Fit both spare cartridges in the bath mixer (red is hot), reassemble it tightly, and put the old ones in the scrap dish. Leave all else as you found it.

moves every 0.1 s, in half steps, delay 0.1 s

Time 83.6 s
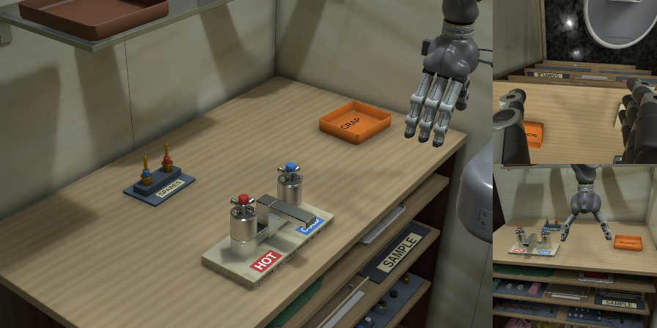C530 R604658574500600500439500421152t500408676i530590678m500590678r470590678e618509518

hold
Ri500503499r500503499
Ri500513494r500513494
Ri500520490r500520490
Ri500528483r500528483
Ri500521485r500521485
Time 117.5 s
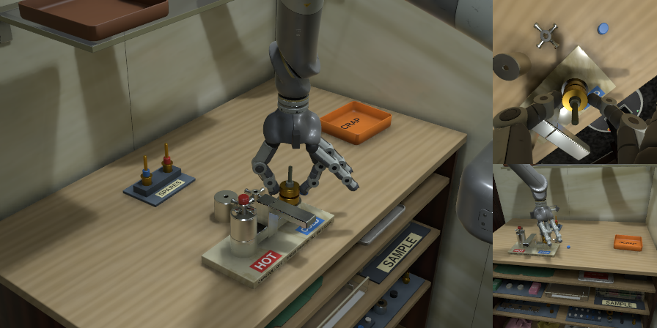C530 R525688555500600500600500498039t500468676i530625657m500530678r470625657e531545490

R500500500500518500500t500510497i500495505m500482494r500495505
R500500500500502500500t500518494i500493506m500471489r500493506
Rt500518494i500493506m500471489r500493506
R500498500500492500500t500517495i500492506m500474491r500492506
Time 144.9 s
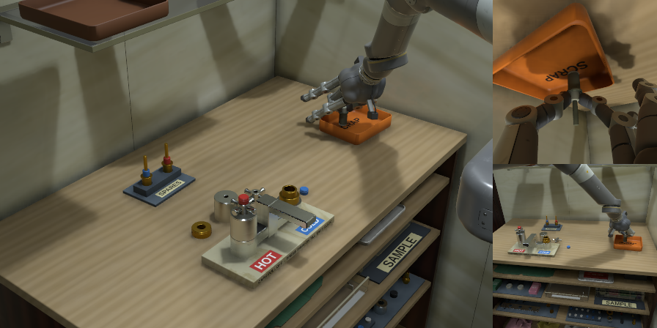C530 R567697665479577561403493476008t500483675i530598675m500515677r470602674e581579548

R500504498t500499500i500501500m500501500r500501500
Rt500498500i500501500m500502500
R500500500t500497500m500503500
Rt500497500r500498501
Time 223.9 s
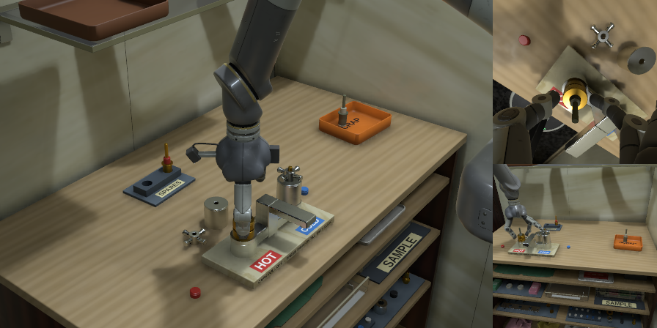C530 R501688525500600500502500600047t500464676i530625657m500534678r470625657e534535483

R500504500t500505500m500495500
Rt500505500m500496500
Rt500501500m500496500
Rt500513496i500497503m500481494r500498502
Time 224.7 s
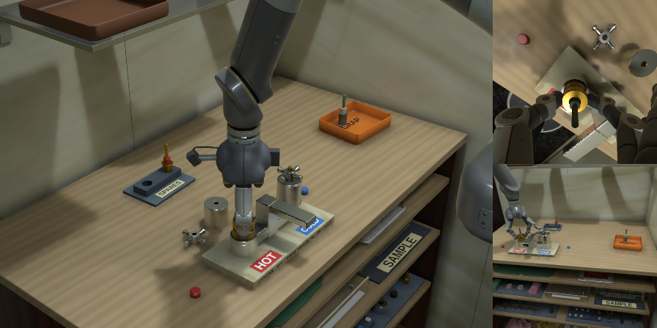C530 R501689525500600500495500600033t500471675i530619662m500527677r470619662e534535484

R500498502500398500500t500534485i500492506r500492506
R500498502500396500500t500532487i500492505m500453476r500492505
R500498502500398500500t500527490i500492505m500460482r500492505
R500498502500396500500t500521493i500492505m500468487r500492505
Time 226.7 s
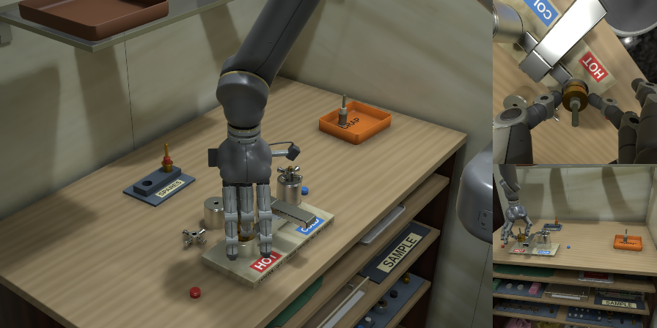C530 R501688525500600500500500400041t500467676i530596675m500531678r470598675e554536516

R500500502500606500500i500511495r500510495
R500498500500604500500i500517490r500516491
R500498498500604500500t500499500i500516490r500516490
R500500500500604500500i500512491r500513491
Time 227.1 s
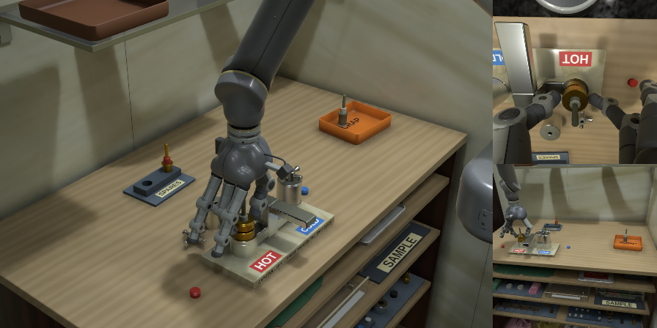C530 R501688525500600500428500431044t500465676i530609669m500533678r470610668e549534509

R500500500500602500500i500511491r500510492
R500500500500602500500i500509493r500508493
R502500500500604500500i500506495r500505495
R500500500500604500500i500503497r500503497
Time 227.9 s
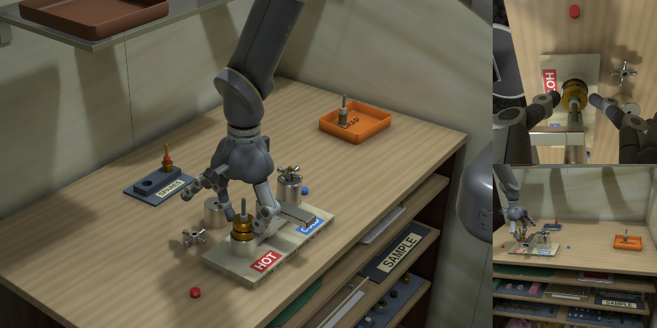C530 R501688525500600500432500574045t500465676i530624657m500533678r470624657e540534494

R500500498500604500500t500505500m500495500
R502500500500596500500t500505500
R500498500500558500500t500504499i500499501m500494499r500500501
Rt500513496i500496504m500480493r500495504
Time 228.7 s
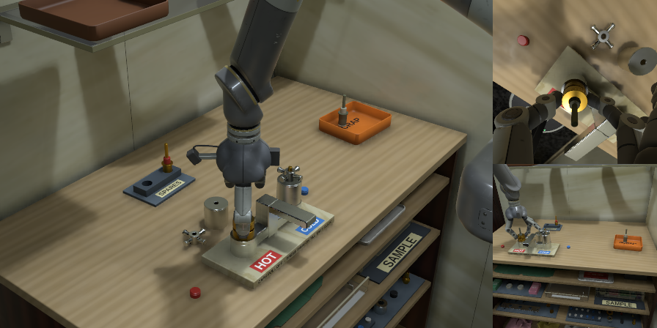C530 R501689525500600500501500600033t500470675i530617663m500527677r470617663e534535484

R502498500500416500500t500514496i500492505m500478493r500492505
R502498500500398500500t500513496i500492505m500479493r500492505
R500500500500396500500t500512497i500492505m500481494r500492505
R500500500500396500500t500511497i500492505m500482494r500492505
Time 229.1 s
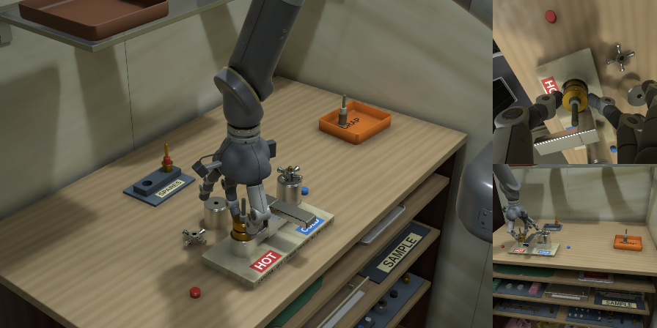C530 R501688525500600500435500576034t500470675i530606670m500528678r470606670e538534492

R500498500500396500500i500492505m500483495r500492505
R500500500500396500500t500510497i500492504r500492504
R500500500500396500500m500484495
R500498502500396500500
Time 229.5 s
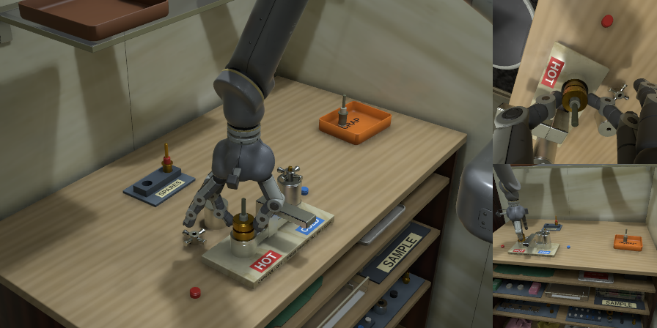C530 R501688525500600500401500516034t500470675i530598675m500528678r470598675e542533498

R500500502500398500500i500498501r500498501
R500500500500398500500
R500500500500396498500
R500500500500396498500
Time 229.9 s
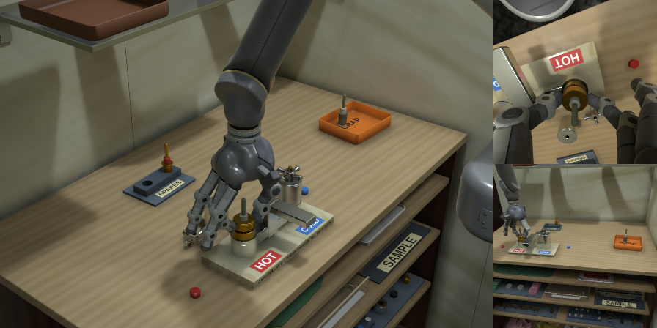C530 R501688525500600500426500433034t500470675i530595676m500528678r470595676e548534508

R500500500500398500500
R500500500500398500500
R500500500500396500500t500508498m500488497
R500500502500396500500t500503499m500496499
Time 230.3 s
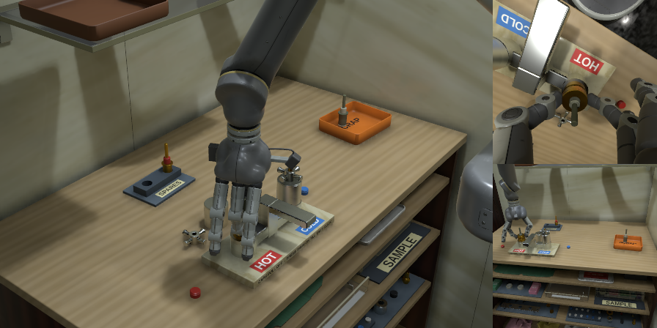C530 R501688525500600500486500401034t500470675i530595676m500528678r470595676e552535513

R500500500500412500500t500499500m500501500
R500500500500484500500t500498500m500502500
R500500500500564500500t500496500m500503500e482492476
R500500498500600500500
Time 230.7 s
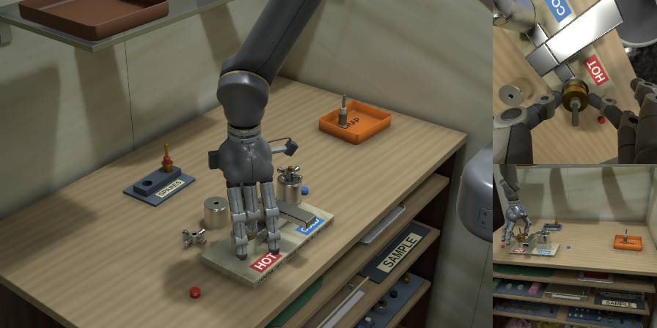C530 R501688525500600500519500402039t500468675i530595676m500530678r470595676e555536518

R500500498500604500500
R500500502500604500500i500507497m500501500r500507497
R500498502500604500500t500499500i500516491m500501500r500516491
R500498500500604500500i500521487m500501500r500517490
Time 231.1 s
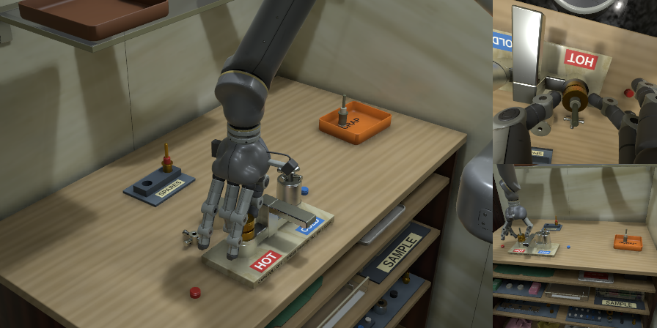C530 R501688525500600500443500418043t500466676i530599675m500532678r470599675e550534511

R500500498500604500500i500519487m500501500r500516489
R500500500500604500500t500499500i500514490r500515489
R500500500500604500500i500508493r500511491
R502500500500604500500i500504496r500507494
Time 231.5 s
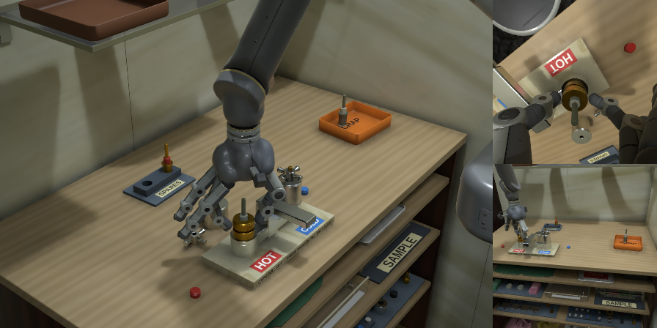C530 R501688525500600500401500484045t500465676i530622660m500533678r470619661e546533504

R502500500500602500500i500501498r500504497
R500500500500602500500i500503497
R500500500500602500500i500503497
R500500500500602500500i500503497
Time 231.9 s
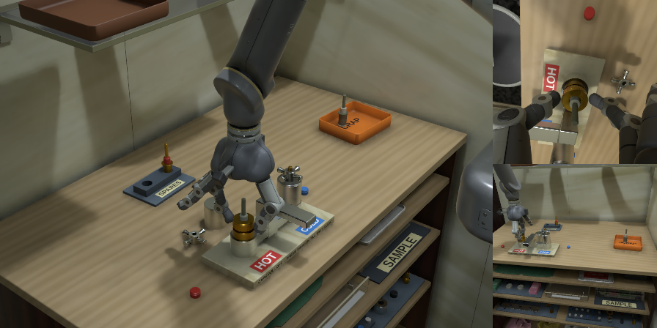C530 R501688525500600500425500567045t500465676i530619662m500533678r470625657e540533495

R500500498500604500500t500503500i500506495m500496500e475504455
R500500498500602500500t500504500m500495500
R500500500500594500500t500504500m500495500
R500500502500558500500t500500501m500499500
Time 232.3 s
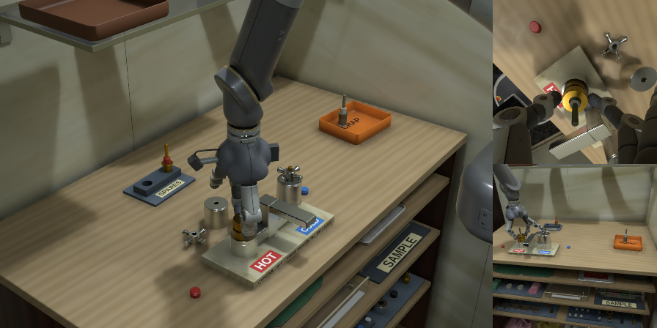C530 R501688525500600500493500600039t500467675i530624658m500530678r470625657e535535486

R500500500500520500500t500507498i500499500m500488496r500498501
Rt500517495i500495504m500474490r500495504
Rt500524491i500493506m500464484r500493506
R502498500502490500500t500521493i500492506m500468487r500492506
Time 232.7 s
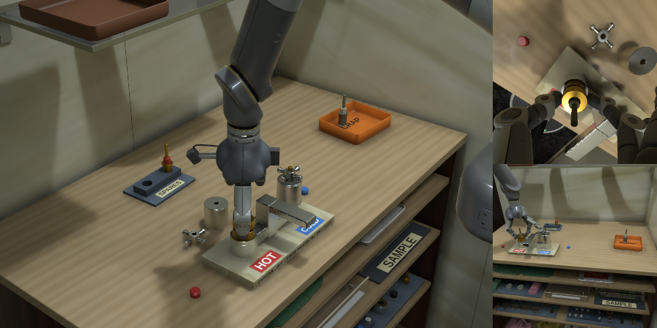C530 R501688525500600499503501600035t500469675i530620661m500527677r470620661e534535485

R502498500502454500500t500521493i500492506m500468487r500492506
R502498500500416500500t500520493i500492506m500469488r500492506
R502498500498400500500t500519494i500492505m500470489r500492505
R502498500500396500500t500518494i500492505m500471489r500492505
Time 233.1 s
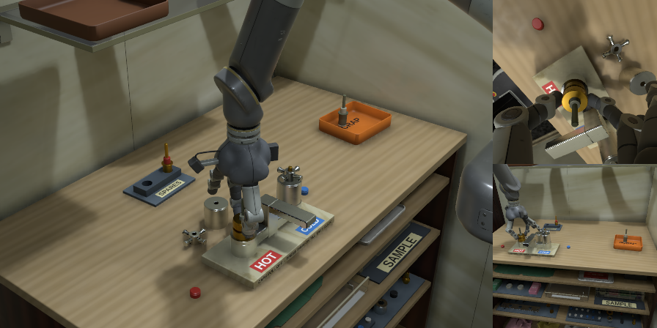C530 R501688525500600500452500588035t500470675i530610668m500528677r470610668e538534490

R502498500500394500500i500492505m500472490r500492505
R500498502500394500500t500517495i500492505r500492505
R500498502500396500500t500516495i500493504m500473491r500492504
R500498502500396500500
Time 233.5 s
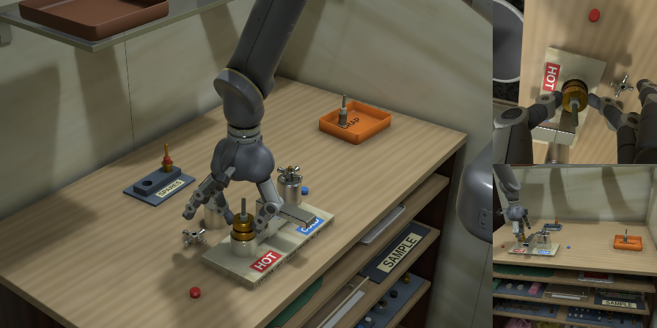C530 R501688525500600500403500526035t500470675i530601674m500528677r470600674e542533499

R500498502500396500500t500516495m500474491
R500498502500398500500t500515495i500498501m500475491r500496501
R500498502500398498500m500476492
R500498502500396498500t500514496m500477492r500498501
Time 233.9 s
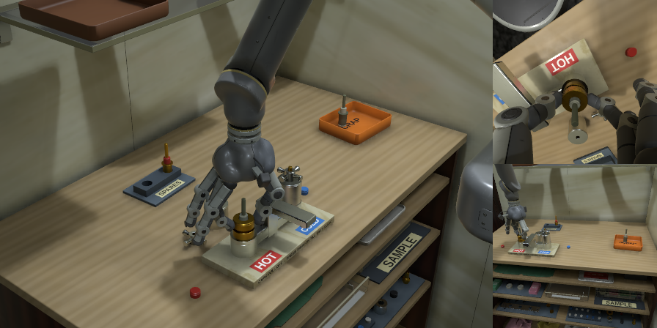C530 R501688525500600500409500458035t500470675i530598675m500528678r470595676e546533505

R500498502500396500500i500499500
R500498502500398500500
R500498502500396500500
R500498500500396500500t500510497i500499500m500483495e518506524
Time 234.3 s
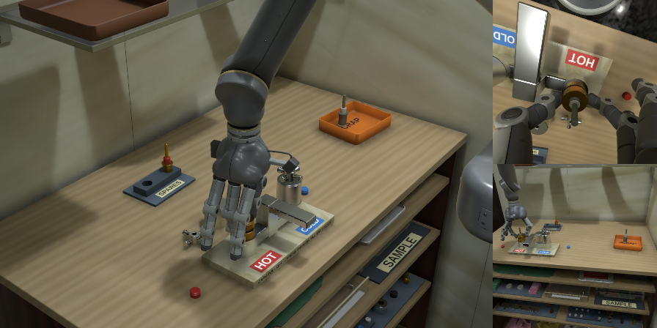C530 R501688525500600500466500406035t500469675i530597676m500528678r470595676e551535512

R500498500500396500500t500503499m500494499
R500498500500412500500t500499500i500501500m500501500
R500500500500486500500t500498500i500501500m500502500
R500500500500564500500t500497500m500503500
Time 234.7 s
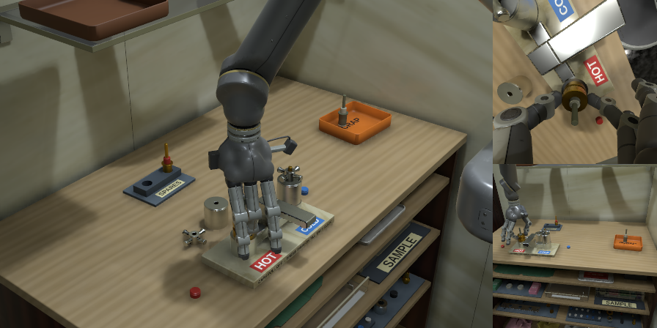C530 R501688525500600500532500405038t500468675i530597675m500530678r470595676e555536518

R498500498500598500500
R500500500500604500500i500502499m500502500r500502499
R502500500500606500500i500514492r500515492
R500498500500604500500t500499500i500517490r500520489
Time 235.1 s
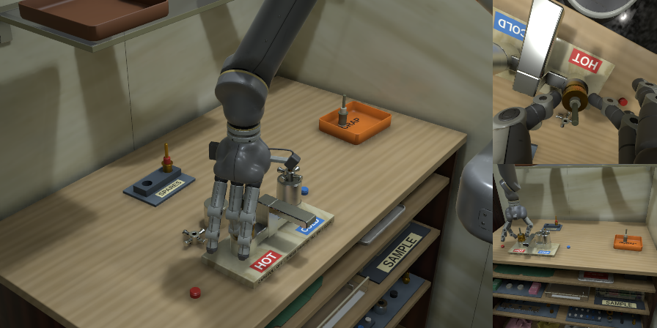C530 R501688525500600500452500413043t500466675i530601674m500532678r470599674e550534511

R500498500500604500500i500516490m500501500r500520488
R500500500500604500500i500514489r500515489
R502502500500604500500i500511491r500510492
R500500500500602500500r500506494
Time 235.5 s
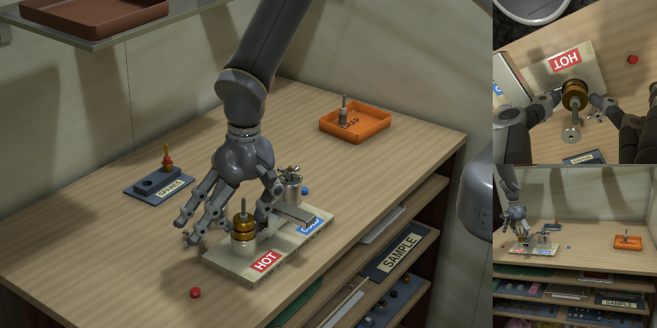C530 R501688525500600500403500474045t500465675i530620661m500533678r470621661e546533504

R500500500500602500500r500504497
R500498500500602500500i500502498
R500500500500604500500
R500500500500602500500
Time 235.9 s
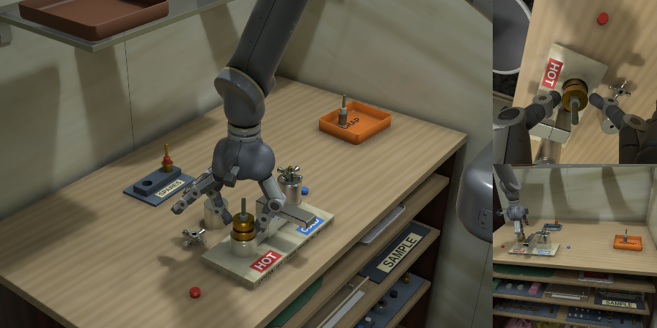C530 R501688525500600500409500542045t500465675i530624657m500533678r470625657e542533498

R500500498500602500500
R500500498500604500500t500503501m500495500
R502500500500604500500t500504501
R500500500500596500500t500504500m500495500
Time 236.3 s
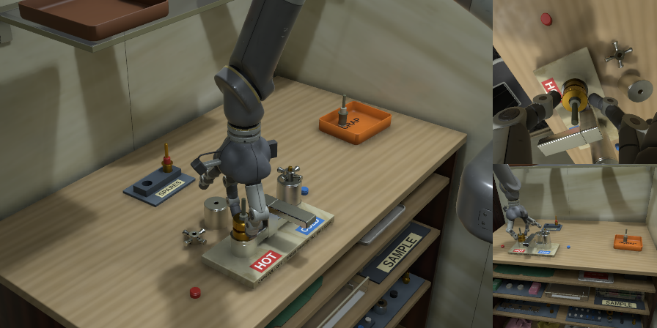C530 R501688525500600500476500597040t500467676i530624657m500530678r470625657e536534488

R500500500500558500500t500504499i500499501m500494498r500499501
Rt500511497i500496504m500483495r500496504
Rt500516495i500493506m500474491r500493506
Ri500492506m500477492r500491507
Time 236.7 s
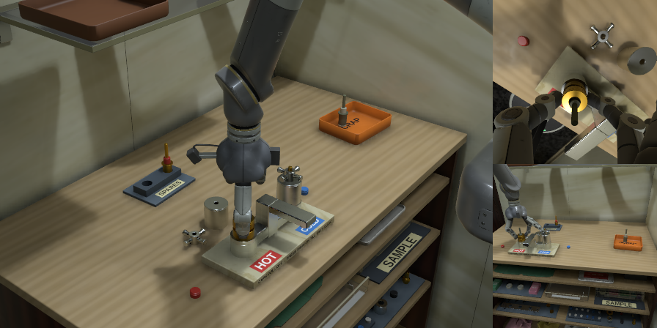C530 R501688525500600500502500600035t500469676i530623659m500527678r470623659e535535485

R500498500500492500500t500513496i500492506m500481494r500491507
R500498500500456500500t500511497i500492506m500484495r500494505
R502498500500416500500t500510498i500492505m500485496r500497502
R502498500500398500500t500509498i500492505m500487496
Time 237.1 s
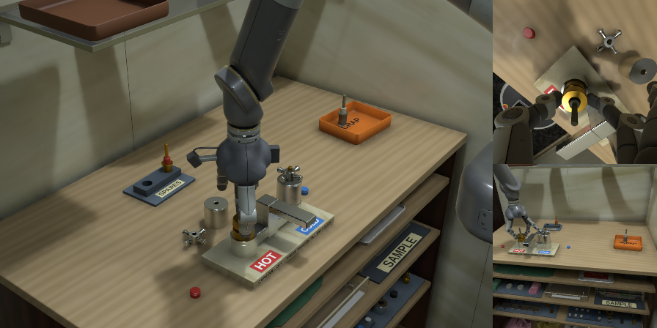C530 R501688525500600500479500598034t500470676i530613666m500527678r470610669e536534487

R502498500500396500500t500508498i500492505r500498501
R500500500500398500500t500507498i500492505m500489497r500497502
R500500500500396500500t500506498i500492505m500490497r500496502
R500498500500396500500t500505499i500492504m500491498
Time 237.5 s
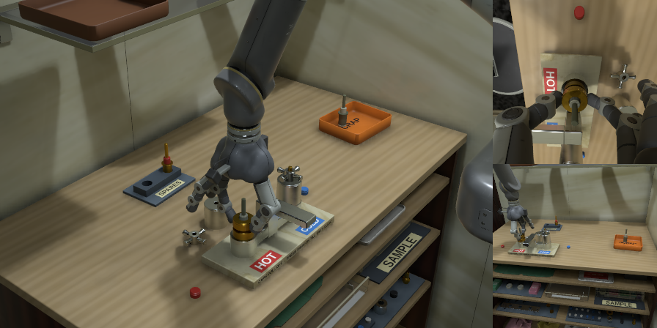C530 R501688525500600500415500553035t500470676i530603672m500528678r470607671e540533495

R500500500500396500500m500492498
R500500500500396500500i500497501r500497501
R502498502500398498500r500496502
R500500502500398498500i500501499
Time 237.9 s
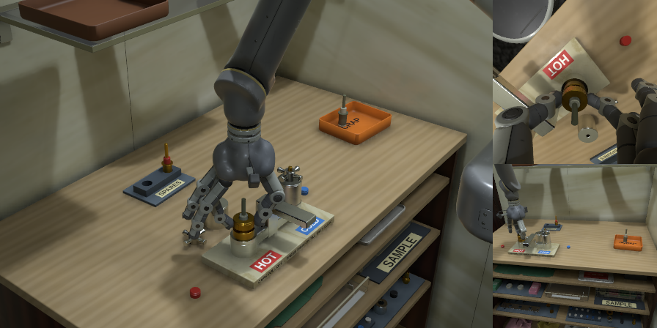C530 R501688525500600500403500476035t500469676i530596676m500528678r470602673e545533503

R500500500500396500500t500505499i500502499r500497501e518504528
R500500500500396500500t500504499i500503499m500493498r500499500
R500500500500398500500i500504498r500501499
R500500500500398500500i500504498r500503498
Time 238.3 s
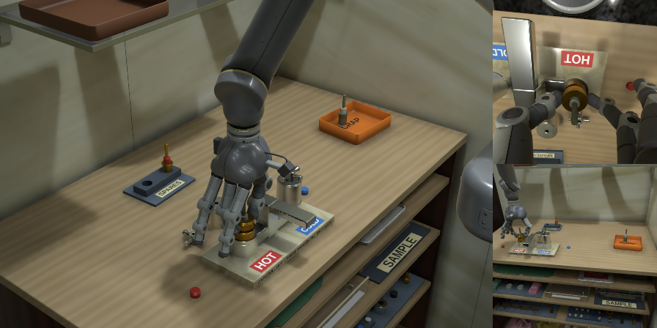C530 R501688525500600500449500414035t500469676i530599674m500528678r470599674e549534510

R500500500500396500500t500503499m500495499
R500500502500396500500t500501500i500499500m500498500r500499500
R500500502500410500500t500499500i500498501m500501500r500498501
R500500500500484500500t500498500m500502500
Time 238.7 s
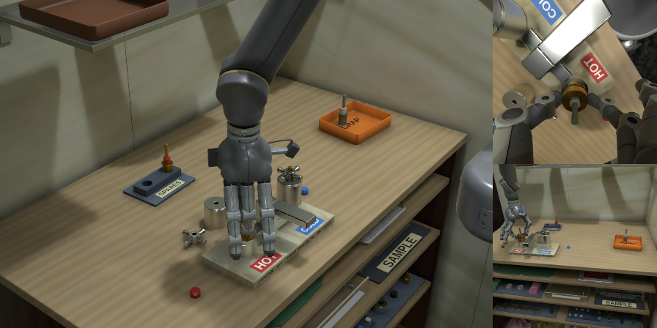C530 R501688525500600500524500403037t500469676i530600673m500529679r470601673e555536517

R500500500500564500500t500496500i500499501m500503500r500499501
R500500498500600500500t500495500m500503500
R500500498500606500500t500497500
R500500500500606500500i500508496r500508496
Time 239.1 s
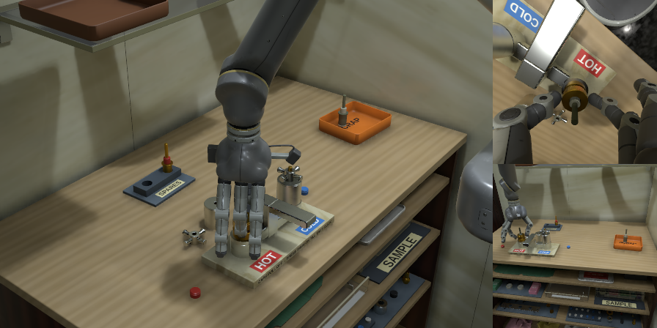C530 R501688525500600500480500402044t500465676i530599674m500532679r470600674e553535515

R500498502500604500500i500516490r500515491
R500498500500602500500i500516490r500516490
R500500500500602500500i500515489r500515489
R500500500500604500500i500511492r500511491
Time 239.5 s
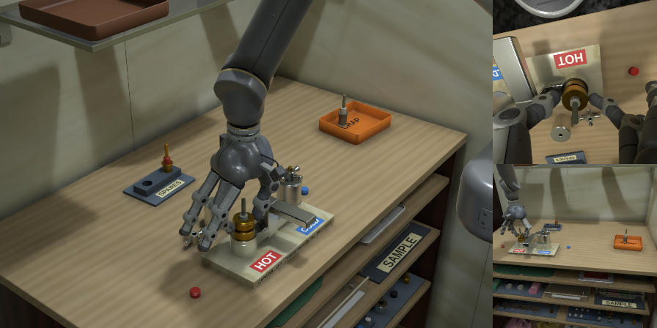C530 R501688525500600500416500446045t500465676i530615665m500533679r470614665e548533508

R500500500500604500500i500508494r500508494
R502500500500604500500
R502500500500602500500e476498459
R500500500500602500500i500501499
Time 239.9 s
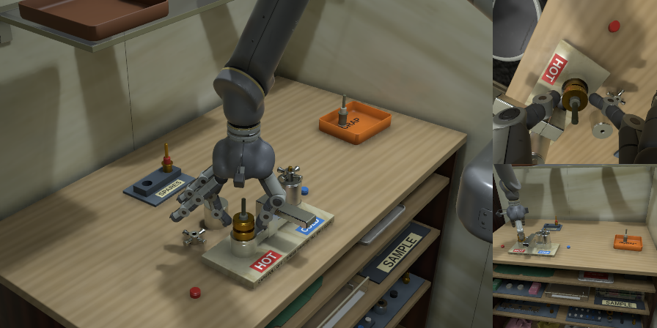C530 R501688525500600500403500523045t500465676i530623658m500533679r470624657e544533501

R500500498500602500500i500502498
R500500498500602500500
R500500500500604500500t500505500m500495500r500500499
R500500500500604500500t500505499i500501498m500492498r500499500
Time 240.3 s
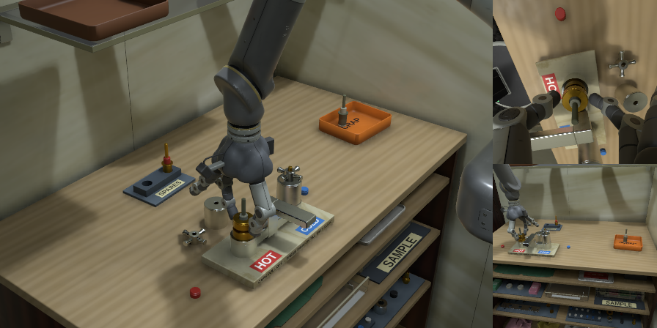C530 R501688525500600499448500586045t500465676i530623659m500533679r470624657e539533492

R500500500500594500500t500516495i500499501m500475492r500496503
R500500500500558500500t500504499i500503498m500494498r500501499
Rt500510497i500501499m500485495r500497503
R500498500502502500500t500516495i500496503m500475491r500494505
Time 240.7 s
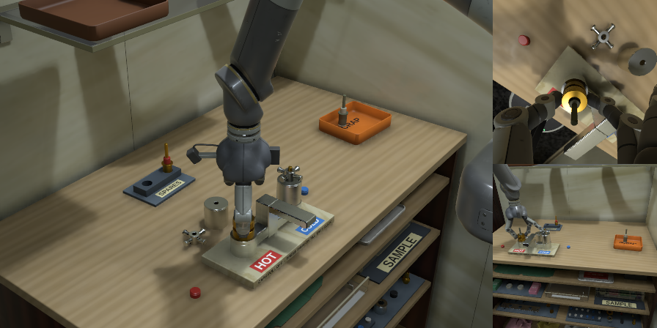C530 R501688525500600499502501600036t500469675i530622660m500528677r470622659e535535485

Rt500517494i500492507m500473490r500492506
Rt500517495i500492506m500474491r500492506
R502498500500492500500t500516495i500494504m500476491r500492505
R502498500500454500500i500495503m500476492r500492505
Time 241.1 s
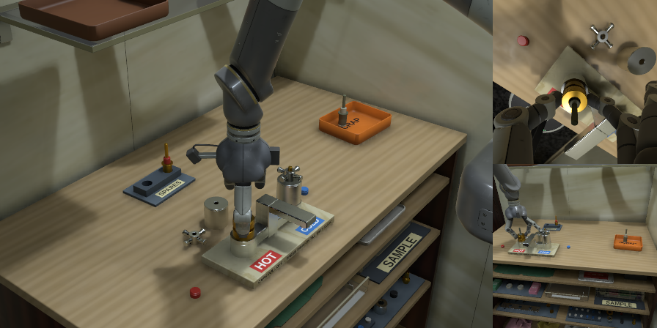C530 R501688525500600500502500600034t500470675i530612667m500527677r470614665e535535485

R500498500500416500500t500515496i500495503m500477492r500492505
R502498500500400500500t500514496i500494504r500492505
R502498500500396500500i500493504m500478492r500492504
R500498500500396498500t500513496i500495503m500479493r500492504
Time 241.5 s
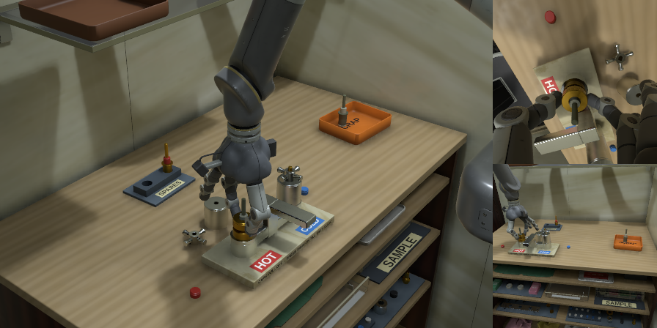C530 R501688525500600501443499582034t500470675i530605672m500527677r470604671e538533490

R500498500500396498500r500494504
R502498500498396500500i500498501m500480494r500496503
R502498502498396500500t500512497r500496502
R500498502500396500500
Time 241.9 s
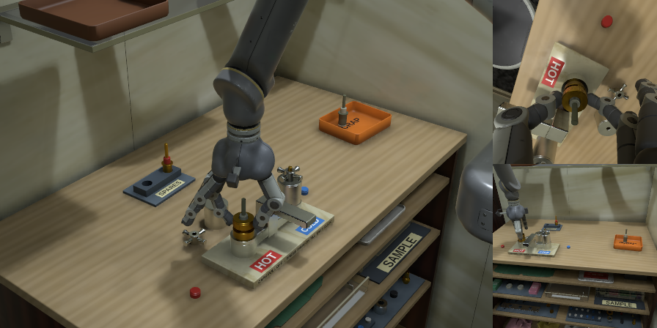C530 R501688525500600500401500516034t500470675i530601674m500527678r470597675e543533499

R500498500500398500500
R500500500500398500500t500511497i500499500m500482494
R500500502500396500500t500510497m500484495
R502498502500396500500i500498501m500485495
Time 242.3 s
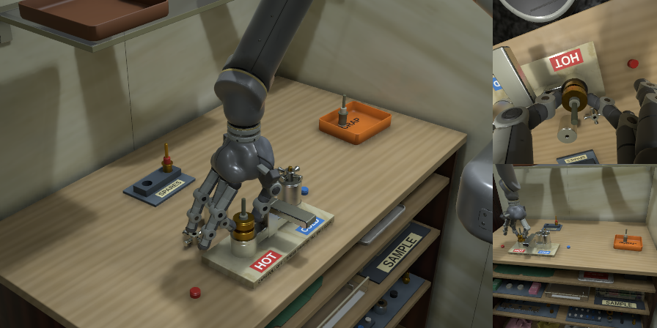C530 R501688525500600500420500441034t500469675i530599675m500527678r470595676e548533507

R500500502500398500500t500509498i500497501m500486496
R500500502500398500500
R500498500500396500500t500506498m500489497
R500500500500396500500t500502499i500501500m500496499
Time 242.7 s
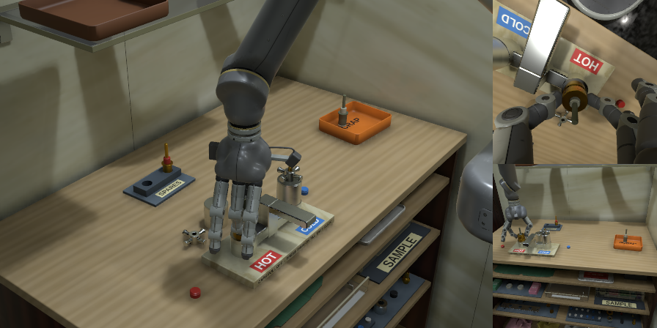C530 R501688525500600500486500401035t500470676i530596676m500528678r470595676e553535514

R500500500500412500500t500499500i500502499m500501500
R500500500500484500500t500498500m500502500
R500500500500564500500t500497500m500503500e480490473
R500498500500600500500t500496500i500501500
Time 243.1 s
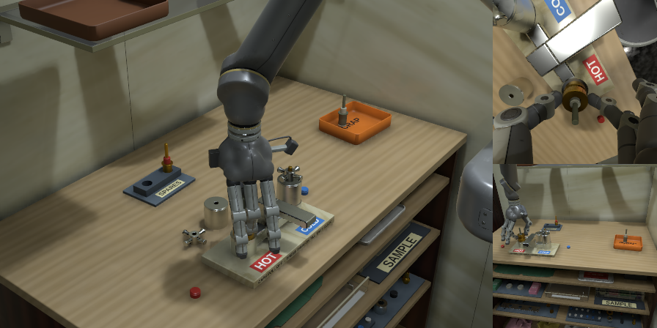C530 R501688525500600500520500402039t500468676i530598675m500530678r470595676e556536519

R500498500500606500500m500502500
R500498500500604500500i500510495r500511494
R500500500500604500500i500516490r500520489
R500500498500604498500i500519487m500501500r500520488
